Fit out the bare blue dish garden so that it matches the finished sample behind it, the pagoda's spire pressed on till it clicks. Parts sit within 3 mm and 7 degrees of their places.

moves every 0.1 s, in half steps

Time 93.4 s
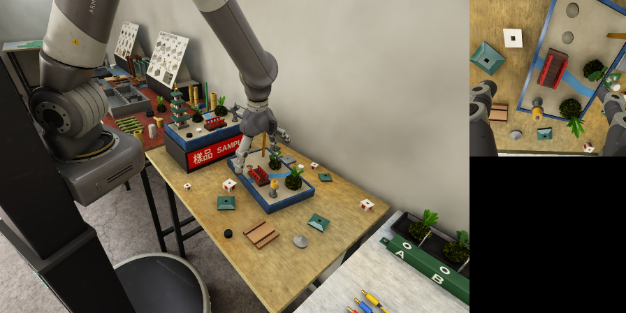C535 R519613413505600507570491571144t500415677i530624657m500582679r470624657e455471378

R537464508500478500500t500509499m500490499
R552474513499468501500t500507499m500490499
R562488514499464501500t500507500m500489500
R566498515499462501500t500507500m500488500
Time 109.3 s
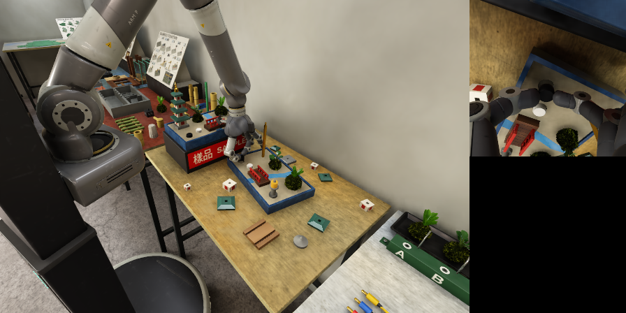C535 R507636444509599493562500579016t500478658i530613667m500517660r470611667e462483412

R501514499
R501516499
R501514499t500502499m500497499r500499500
R499510499t500501500m500499500
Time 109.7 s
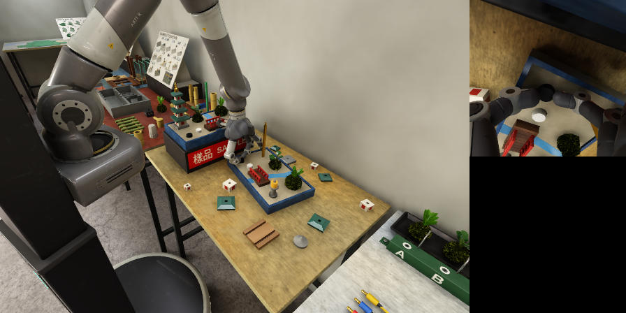C535 R507639443509599493562500579016t500478658i530613667m500517660r470610668e464485413

R500506500t500499500m500501500r500501500
Rt500498500m500502500r500501500
Rt500496500m500504500
Rt500495500m500505500
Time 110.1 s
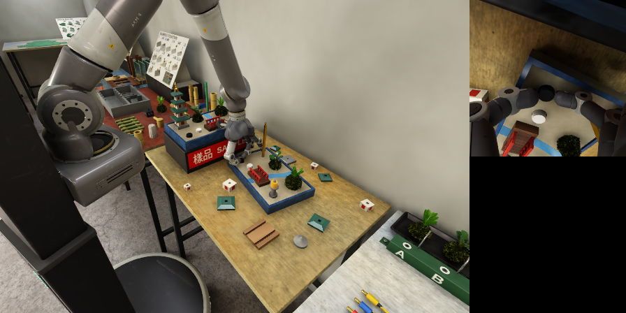C535 R507639443509599493562500579021t500475658i530613667m500520660r470611667e464486414

Rt500494500i500505496m500508500r500505496
Ri500508493r500509493
Rt500498500i500509493r500511492
Ri500507494r500508494
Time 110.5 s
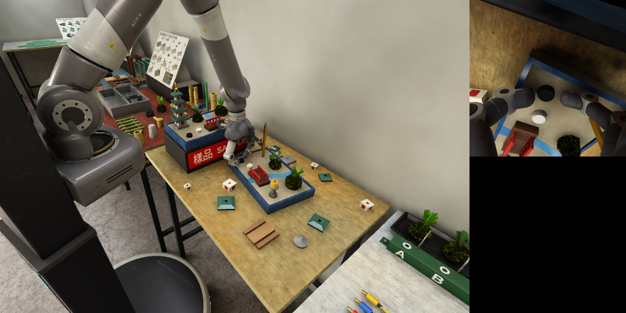C535 R507639443509599493562500579032t500471658i530622660m500526660r470621660e464486414

Ri500504496r500505496
R500486500e500494486
R500468500t500503500i500504497m500498500r500501499e491482477
R500438497t500506500m500495500
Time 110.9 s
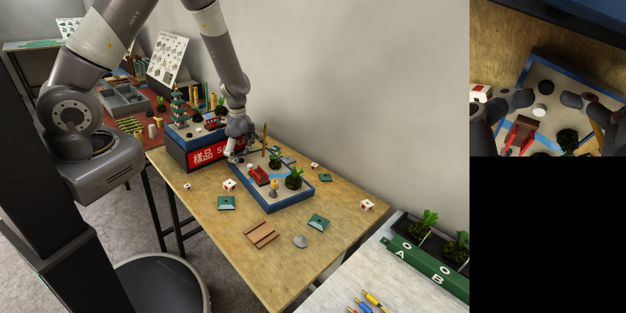C535 R507634443509599493562500579030t500472658i530622660m500526660r470624658e463484411

R500408500m500495500
R500392500m500495500
R499390499t500503500m500495500
R506406494499506501500t500503500
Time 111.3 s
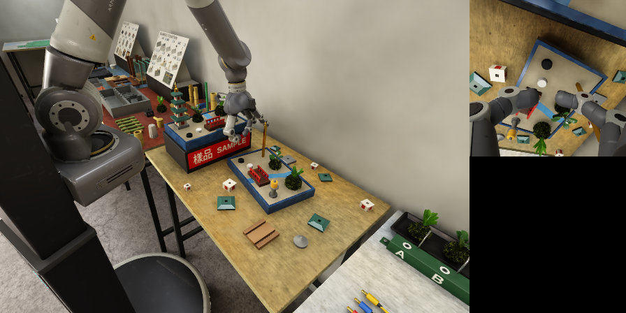C535 R507611443510599493562499578019t500477658i530625657m500519660r470623658e451473402

R517430486500512503500t500503500
R537462466500524503500t500501499i500498501m500497499r500500499
R559492443500540503500i500500499m500500499r500502498
R572516428503552503500t500501500i500501499m500501500r500503497
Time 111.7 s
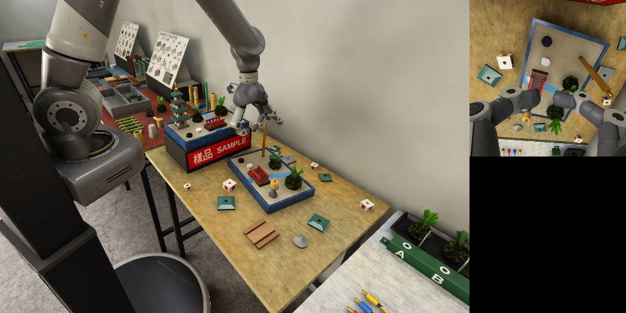C535 R517605434506599492579500561015t500478658i530624657m500517659r470621660e450471397

R578530416503558503500t500501500r500503497
R578536408504562501500r500504496
R573536404504564501500r500505496
R565536398504564501500r500503497
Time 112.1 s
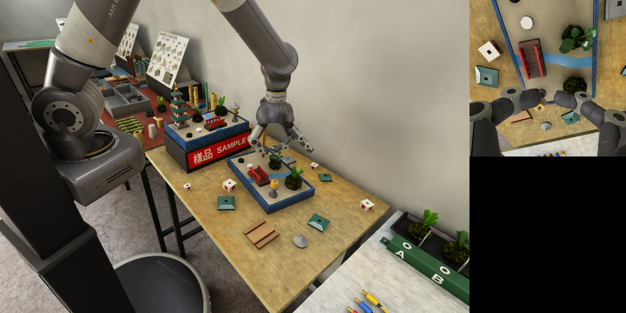C535 R533612413500600493598501517016t500479658i530625656m500518660r470623658e461477394

R556534395504562499500r500503497e547526467
R549534391503564497500r500501499e541524462
R544534388504564499500e538526465
R534534387504562499500e534524463
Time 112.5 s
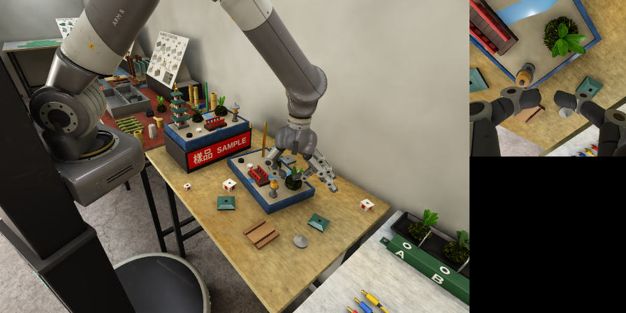C535 R543620388498600497595501468016t500479658i530625656m500518660r470625657e471483386

R528534384503562497500
R521536383504562496500
R515538385504558496500
R510544402501548496500
